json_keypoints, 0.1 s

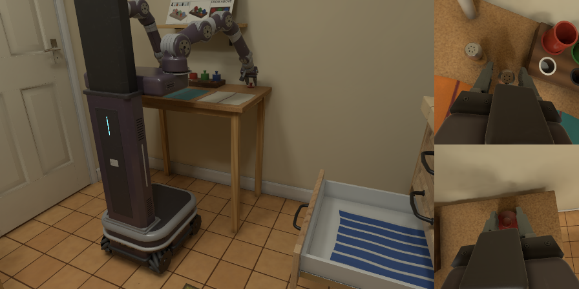R 692 -314 810, 64 5 -77, 6 -100 -1, 41. L 558 180 826, 64 11 -76, 17 -99 0, 57. Base. Camera -1068 -939 1167, 83 41 -38, 44 -90 -2
{"right": {"points": [615.9, -319.8, 901.9, 690.4, -283.4, 810.0, 694.3, -344.0, 809.2]}, "left": {"points": [481.9, 167.0, 917.9, 564.8, 142.6, 826.2, 551.8, 218.2, 826.4]}, "base": [0.0, 0.0, 0.000]}

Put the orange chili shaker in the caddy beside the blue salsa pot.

{"right": {"points": [616.1, -319.2, 901.8, 690.7, -283.2, 809.9, 694.3, -343.8, 809.1]}, "left": {"points": [481.5, 167.3, 917.7, 564.7, 142.8, 826.3, 551.7, 218.5, 826.4]}, "base": [-0.1, -0.1, 0.000]}
